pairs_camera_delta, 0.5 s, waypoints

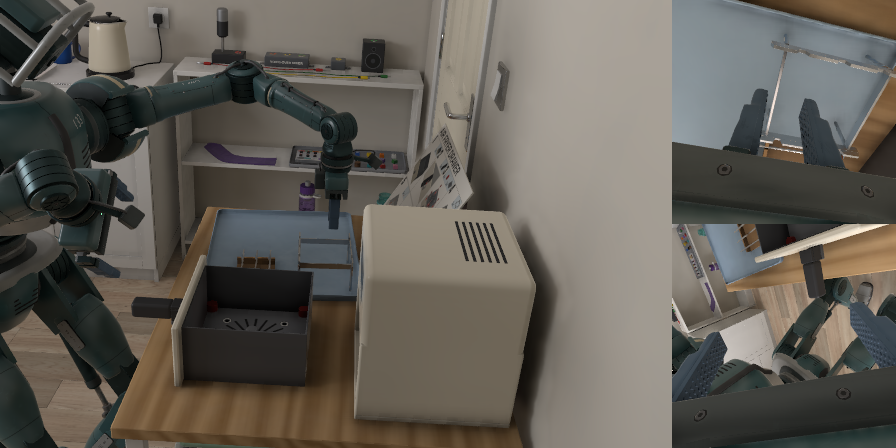R -327 14 1078, 13 33 94, -8 94 -32, 110. L -6 -9 1566, -6 90 44, 4 44 -90, 30. Base. Camera 1587, 5 -90 -44

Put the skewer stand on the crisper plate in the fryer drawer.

R: position x=+0 y=+0 z=+0 | L: position x=+3 y=+7 z=+13 rotation rx=+0.3 ry=+0.0 rz=-0.1 | base forward=+0 left=+0 turn_left=+0.0
